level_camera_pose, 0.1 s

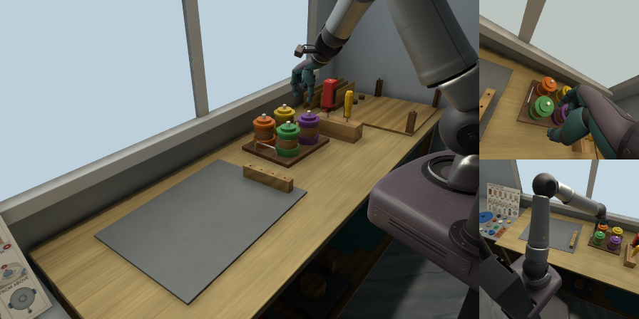R 181 384 1079, 0 100 0, -50 0 87, 32, tips 15 14 125, 15 79 125, 6 43 74, -10 40 66, -21 39 60. Base. Camera 645, -3 49 87, 100 5 0
R545596520500600500450500587032t500500500i500500500m500500500r500500500l500500500 B500500500

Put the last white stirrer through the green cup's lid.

done
